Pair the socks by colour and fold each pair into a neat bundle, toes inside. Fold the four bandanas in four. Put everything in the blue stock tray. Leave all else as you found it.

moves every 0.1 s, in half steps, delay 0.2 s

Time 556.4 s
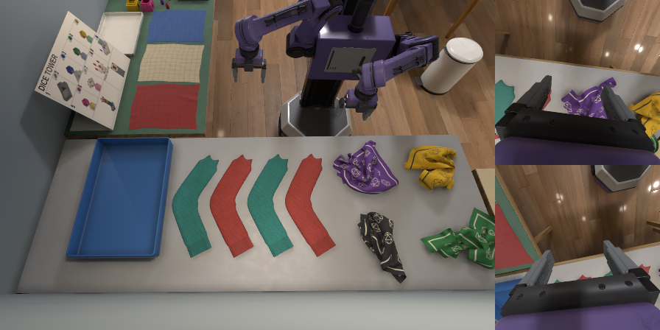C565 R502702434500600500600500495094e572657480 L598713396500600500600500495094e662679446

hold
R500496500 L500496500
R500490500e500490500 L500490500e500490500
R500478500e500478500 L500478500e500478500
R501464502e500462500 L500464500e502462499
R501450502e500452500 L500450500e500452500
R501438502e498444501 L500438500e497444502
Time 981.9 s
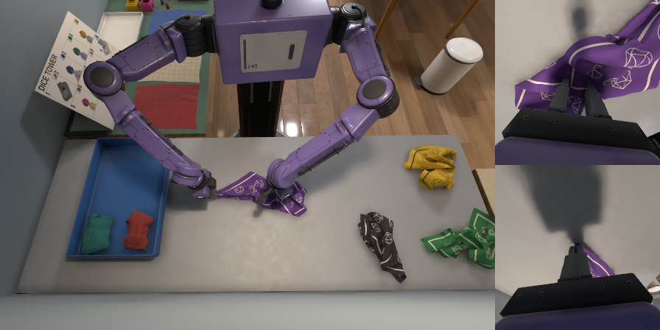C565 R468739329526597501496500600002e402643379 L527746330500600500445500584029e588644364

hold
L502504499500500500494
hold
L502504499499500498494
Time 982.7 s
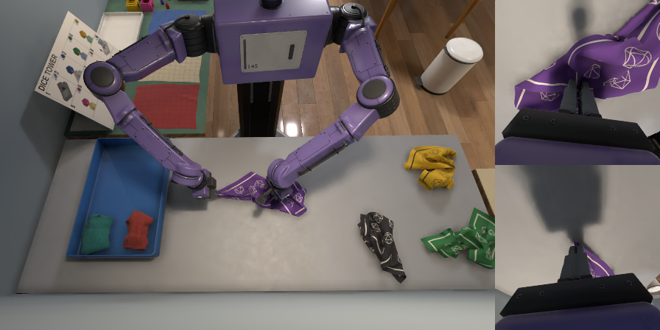C565 R468739329526597501496500600002e402643379 L527746330500600500445500584007e588644364

hold
hold
hold
hold
hold
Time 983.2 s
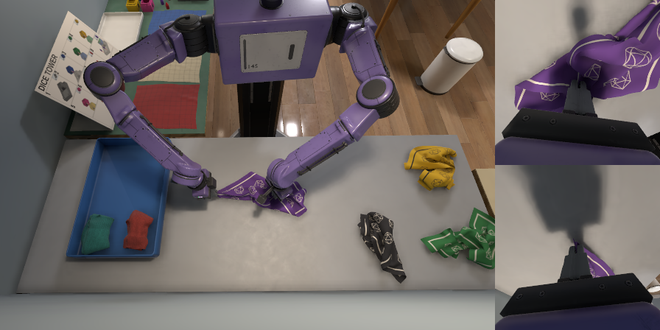C565 R468739329526597501496500600002e402643379 L527746330500600500445500584003e588644364

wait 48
R502492499 L503490501499504503500
R503482501 L506474501498506504500
R504466502 L510450500495508506500
R506452505501500502500e491488511 L513430501493510507500
R506440508 L515414504494514509500
R508432512 L516406506495516511500
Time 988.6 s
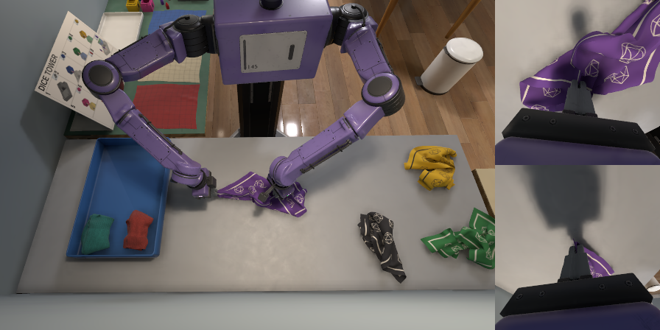C565 R469735329526597501496500600002e401642380 L529739329497600498448500586003e592639365

R508428512499500503500 L517402507495518511500
R509422513 L520402508498518511500
R510418515 L524402510498520511500
R509412516502500503500 L525402512500522510500
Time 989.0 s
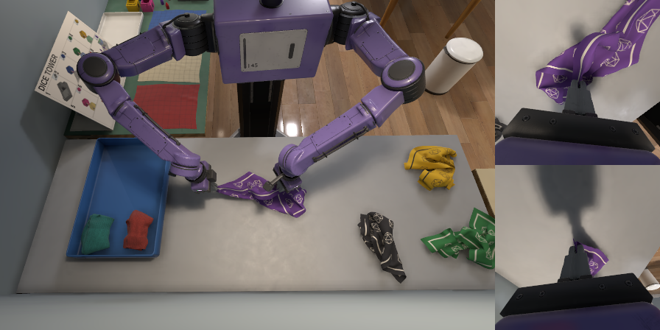C565 R470723331525597500496501600002e399638383 L531724330491599495457500590003e601629368

R509408520502502503500e490478521 L527402515498522511500
R510406522 L527402518498522511500e558458545
R510404525501502504500 L529404521498522511500
R509400528501504504500 L530404523497524509500
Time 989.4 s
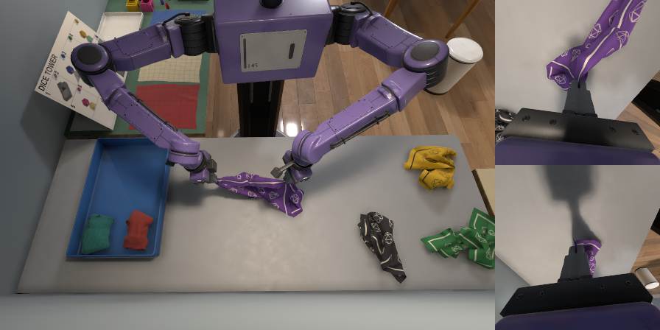C565 R471709334523597500497500600002e397634387 L536708333484599495468499595003e612623374

R509400528 L530406523497524509500
R511400529501504502500 L530406523497522509500
R509402528501504502500 L529406524497520509500
R511404529502504503500 L527404525498520508500
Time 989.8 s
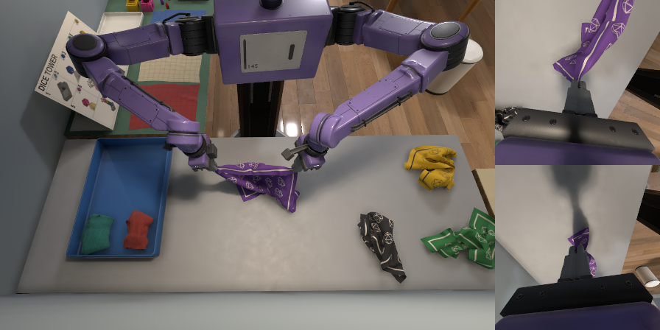C565 R473693338521598499499501600002e396629390 L540692336478597495480500598003e621617383

R509406530e501476512 L527404525498520508500
R510406532502504503500 L527404525501520509500
R509404530 L528406527501518509500
R510406532502504503500 L527406528501518509500
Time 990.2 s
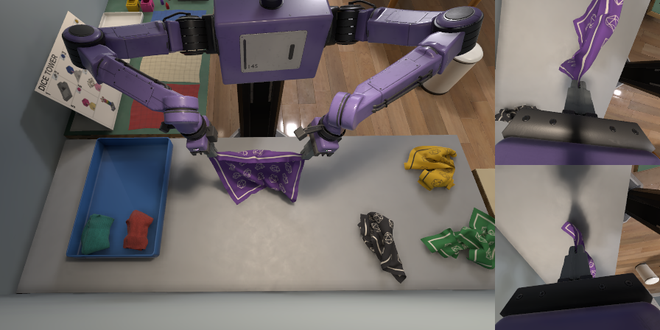C565 R474677343520598499501500600002e396625393 L545677340473596497491501600003e628614391

R510410532502504503500 L527410528501516509500
R509416530501504504500 L524416527502516506500
R508428526501504502500 L520430522502512506500
R505444521501504502500 L514444517502510503500
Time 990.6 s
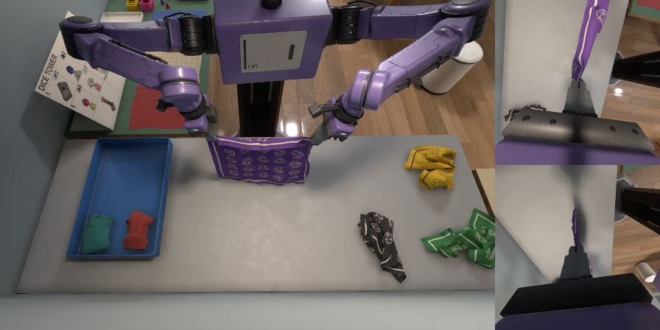C565 R476662348518598499503500600002e397619395 L549662345468595499501501600003e632612398

R502466513 L508466509
L503484505
L501496502
hold
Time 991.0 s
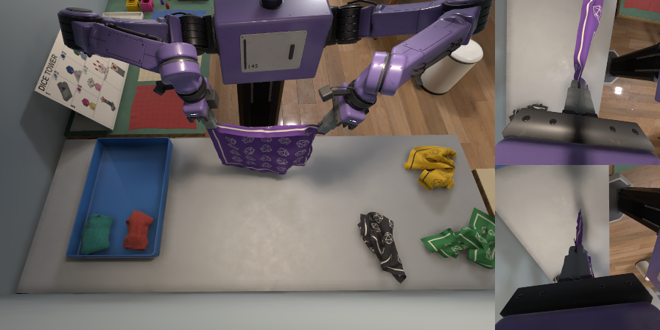C565 R476655351517598499505500600002e397616396 L551655347466594502505500600003e634611400

hold
hold
hold
hold
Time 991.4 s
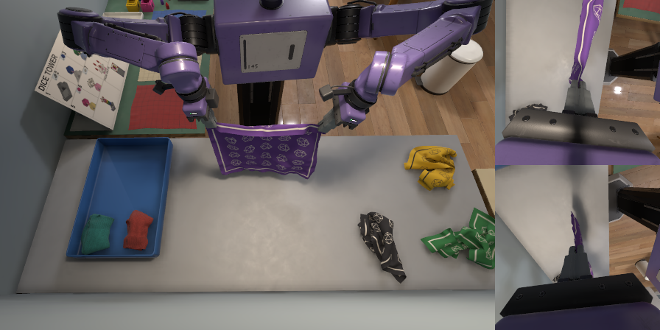C565 R476655351518598499505500600002e398616396 L551655347466594502505500600003e633611400

hold
hold
hold
hold
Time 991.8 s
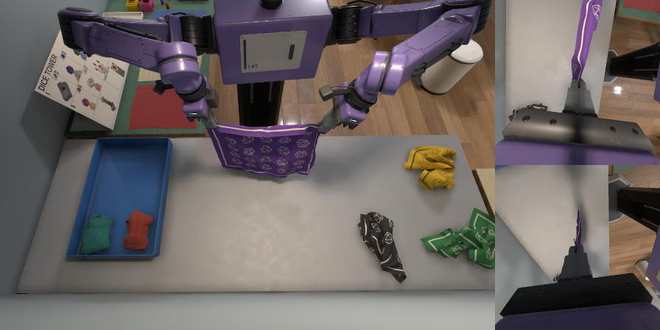C565 R476655351518598499505500600002e398616396 L551655347466594502505500600003e633611400

hold
hold
hold
hold
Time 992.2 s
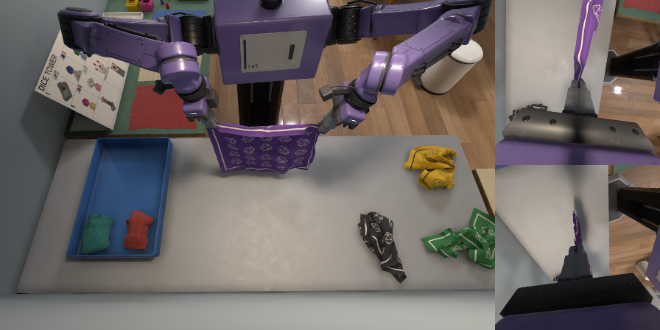C565 R476655351518598499505500600002e398616396 L551655347466594502505500600003e633611400

hold
hold
hold
hold
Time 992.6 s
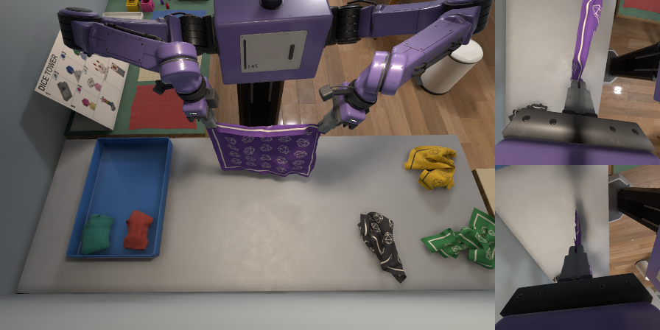C565 R476655351518598499505500600002e398616396 L551655347466594502505500600003e633611400

hold
hold
hold
hold
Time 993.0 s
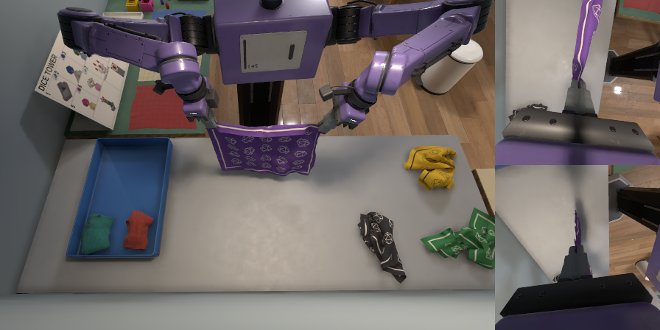C565 R476655351518598499505500600002e398616396 L551655347466594502505500600003e633611400

hold
hold
hold
hold
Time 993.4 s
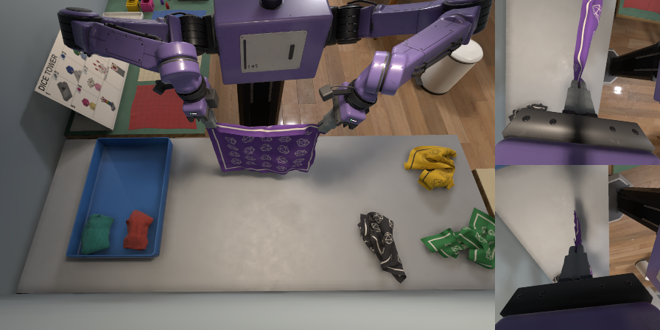C565 R476655351518598499505500600002e398616396 L551655347466594502505500600003e633611400

hold
hold
hold
hold
